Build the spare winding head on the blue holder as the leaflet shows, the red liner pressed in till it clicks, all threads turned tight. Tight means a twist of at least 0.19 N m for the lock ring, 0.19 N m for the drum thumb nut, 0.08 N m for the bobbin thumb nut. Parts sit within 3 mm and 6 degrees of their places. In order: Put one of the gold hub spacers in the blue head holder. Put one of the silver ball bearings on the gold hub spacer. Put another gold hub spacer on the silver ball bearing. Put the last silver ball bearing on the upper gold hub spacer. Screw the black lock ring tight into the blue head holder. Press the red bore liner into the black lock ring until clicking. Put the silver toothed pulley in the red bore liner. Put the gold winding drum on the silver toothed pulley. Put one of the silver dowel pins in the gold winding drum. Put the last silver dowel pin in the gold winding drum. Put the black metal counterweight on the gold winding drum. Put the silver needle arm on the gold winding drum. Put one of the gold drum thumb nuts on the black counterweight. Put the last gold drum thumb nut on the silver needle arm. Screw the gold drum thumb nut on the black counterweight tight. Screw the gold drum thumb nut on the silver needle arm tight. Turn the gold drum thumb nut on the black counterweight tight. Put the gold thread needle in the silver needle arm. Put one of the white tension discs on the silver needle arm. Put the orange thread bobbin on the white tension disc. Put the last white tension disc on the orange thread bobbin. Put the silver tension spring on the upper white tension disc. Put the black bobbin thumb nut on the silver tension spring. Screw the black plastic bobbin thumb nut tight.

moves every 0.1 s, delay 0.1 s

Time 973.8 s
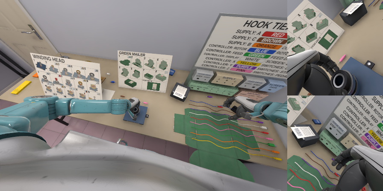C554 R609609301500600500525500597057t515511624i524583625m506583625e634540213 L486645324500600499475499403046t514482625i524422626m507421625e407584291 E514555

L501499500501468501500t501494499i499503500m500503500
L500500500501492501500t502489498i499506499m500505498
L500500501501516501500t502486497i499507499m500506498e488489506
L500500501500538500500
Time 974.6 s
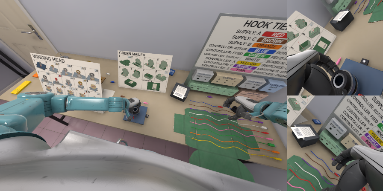C554 R609609301500600500525500597057t515511624i524583625m506583625e634540213 L486645324498600501425499434043t514481624i524423625m506423625e400572296 E514555

L500499500499531499500t501501500i500499500m500499500
L500499500500507499500t501501500i499498500
L500500500500483500500t500502500i499498500m500498500
L500501499499462500500t500502500i500497500m500497500e503527483
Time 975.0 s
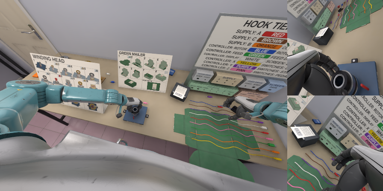C554 R609609301500600500525500597057t515511624i524583625m506583625e634540213 L486644323499600500416500446047t515483624i523421626m506422625e399569298 E514555

L500500500500449500500t500499500i501503500m500500501
L501499502501443500500t500499500i501505500m500500501
L501499502501444500500t500499500i500505500e533538489
L500499501501454500500t500497500i499501500m500501500
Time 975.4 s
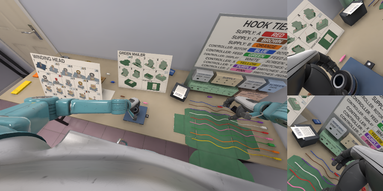C554 R609609301500600500525500597057t515511624i524583625m506583625e634540213 L486645324500600499475499403047t515483625i524423626m506420626e407584291 E514555

L499499500501468500500t501492499i499502500m500504499
L499500500501492501500t501486498i499504499m500506498
L500500500501516501500t502486498i499506499m500506498
L500500501501538500500t502486498i499508499m500506499e472475508
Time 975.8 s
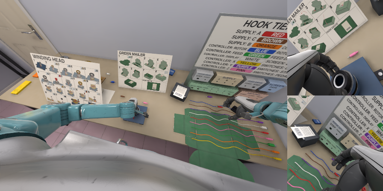C554 R609609301500600500525500597057t515511624i524583625m506583625e634540213 L486644324499600500491500400043t515481624i524423625m506424625e411587290 E514555

L500500501500551500500m500505499
L500500500500556500500i500508499
L500500499499555500500t500490498i500506499m500503499e481460518
L500500499499546499500t500497500i500502500m500501500
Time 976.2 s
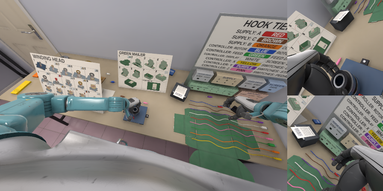C554 R609609301500600500525500597057t515511624i524583625m506583625e634540213 L486644324499600501425499434042t515481624i524423626m506424625e400572296 E514555

L500500500499532499500t500501500i499499500m501500500
L500500500500507499500t501502500i499499500m500499500
L500500500500483500500t500502500i500498500m500498500
L500500499500462500500t500502500i500497500m500498500
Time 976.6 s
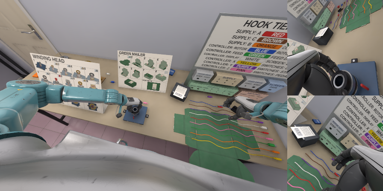C554 R609609301500600500525500597057t515511624i524583625m506583625e634540213 L486645323499600500416500446046t515483625i523421626m506422625e399569298 E514555

L500500501500449500500t500496500i501500500m501500500e512535482
L500499501501443500500t500494500m501500500
L501499501501444500500i500501500
L501499501501453500500t500497500i500501500m500501500e533531492
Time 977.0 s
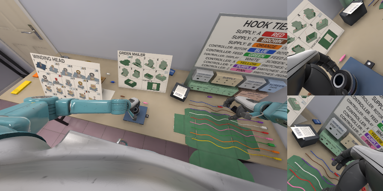C554 R609609301500600500525500597057t515511624i524583625m506583625e634540213 L486645323500600499475499403045t515481625i524421626m507421625e407584291 E514555

L500499501501468500500t501493498i499504499m499504499
L500499501501493501500t502488498i499506499m499506499
L501500501501517501500t502487497i499506499
L501499502501537500500t502486497i500506499m500506499
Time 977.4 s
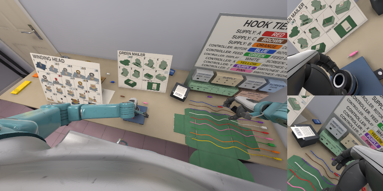C554 R609609301500600500525500597057t515511624i524583625m506583625e634540213 L486645323499600500490500400043t515481624i523423625m506423625e411587290 E514555

L501499501500550500500e467465511
L501499501500556500500t501486498
L501500500499556499500t500490499i500504500m500504500
L501499500499546499500t500497500i500501500m500501500
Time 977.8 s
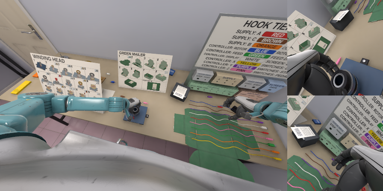C554 R609609301500600500525500597057t515511624i524583625m506583625e634540213 L486645324499600500425499434043t514481624i524423625m506423625e400573295 E514555

L500499500500531499500t501500500i500499500m500499500e499473518
L500499500500507499500t501501500i500499500
L500500500500483500500t500502500i500498500m500498500
L500500499499462500500t500502500i500497500m500497500
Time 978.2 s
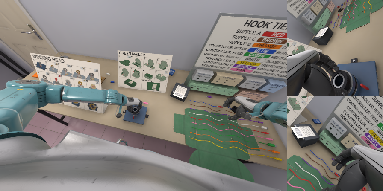C554 R609609301500600500525500597057t515511624i524583625m506583625e634540213 L486645323499600500416500446046t515483625i524421625m506422625e399569298 E514555

L500500500500449500500t500499500i500503500m501500500
L500499502501443500500i500505500m501500500e524539484
L500499502501444500500t500499500i500505500
L500499501501453500500t501498500i499500500m500501500
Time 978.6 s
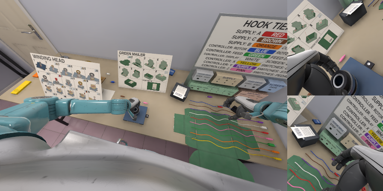C554 R609609301500600500525500597057t515511624i524583625m506583625e634540213 L486645324500600499475499403046t514483625i524423625m507421625e407584291 E514555

L499500500501467501500t501492499i499501500m500503500
L499500500501492501500t502486498i499503500m499506499
L500500501501517501500t501486498i500506500e487489505
L500500501501537500500t501486498i500508499m500506499
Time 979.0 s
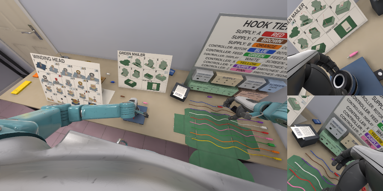C554 R609609301500600500525500597057t515511624i524583625m506583625e634540213 L486645324500600500490500400043t515481624i524423625m506423625e411588290 E514555

L500500501500550500500
L500500501500556500500e470460515
L500500500499556500500t500490498i499505499m500504499
L500500500499546499500t500496500i500501500m500501500
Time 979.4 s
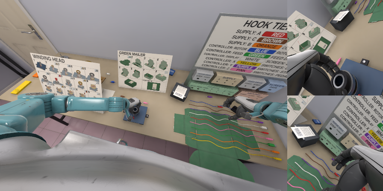C554 R609609301500600500525500597057t515511624i524583625m506583625e634540213 L486644324499600500425499434042t515481624i524424625m506424625e400572296 E514555

L500500500500532498500t501500500i500499500m500499500
L500500500500507499500t501501500i500498500m500498500
L500500500500483500500t501502500i500498500m500498500
L500500500499462500500t500502500i500497500m500498500e504527483
